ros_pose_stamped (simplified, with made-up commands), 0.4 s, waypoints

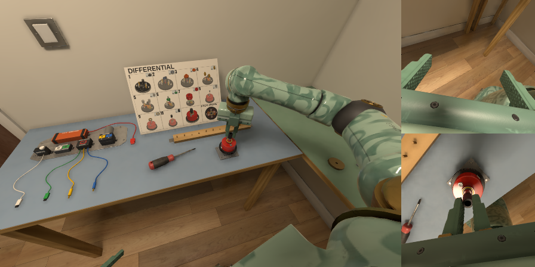R 472 -321 916, 1 0 -100, -66 -75 -1, 15. L 290 134 698, 45 -73 -52, -82 -57 9, 110. Base. Camera 160 -37 1323, 63 -32 -71, -45 -89 0
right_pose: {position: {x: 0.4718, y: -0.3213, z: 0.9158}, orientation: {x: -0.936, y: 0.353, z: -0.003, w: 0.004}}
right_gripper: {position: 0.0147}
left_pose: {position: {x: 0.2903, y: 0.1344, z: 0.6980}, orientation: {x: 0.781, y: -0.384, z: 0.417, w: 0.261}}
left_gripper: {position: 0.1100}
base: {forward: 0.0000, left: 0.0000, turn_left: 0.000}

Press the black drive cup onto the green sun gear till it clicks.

right_pose: {position: {x: 0.4724, y: -0.3214, z: 0.9066}, orientation: {x: -0.936, y: 0.353, z: -0.003, w: 0.004}}
right_gripper: {position: 0.0000}
left_pose: {position: {x: 0.2902, y: 0.1343, z: 0.6980}, orientation: {x: 0.781, y: -0.384, z: 0.417, w: 0.261}}
base: {forward: 0.0003, left: 0.0001, turn_left: 0.000}
